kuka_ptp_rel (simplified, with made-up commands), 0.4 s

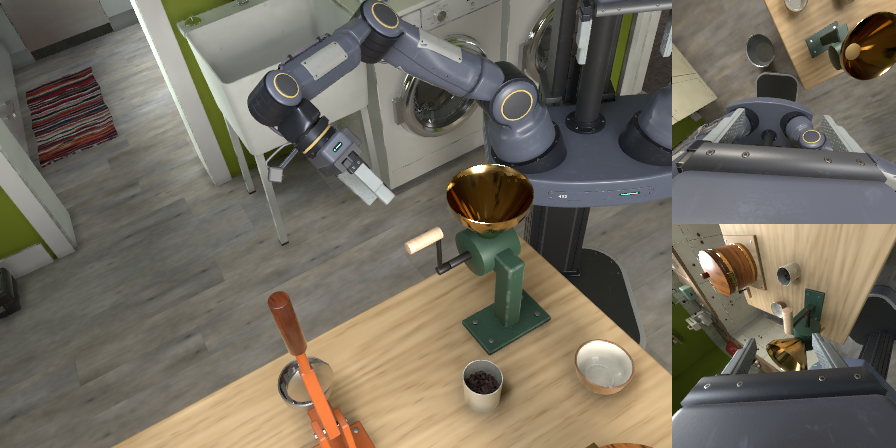R joints 70 33 65 53 -5 98 -148, 467 -448 1221, 29 64 -71, -65 -42 -64, 80. L joints -62 28 -6 55 -9 114 54, 304 -60 1346, 0 0 -100, 0 -100 0, 110. Torso joints 564. Camera 1139 -337 1874, -67 -19 -72, -10 98 -17

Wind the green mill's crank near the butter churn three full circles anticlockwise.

END
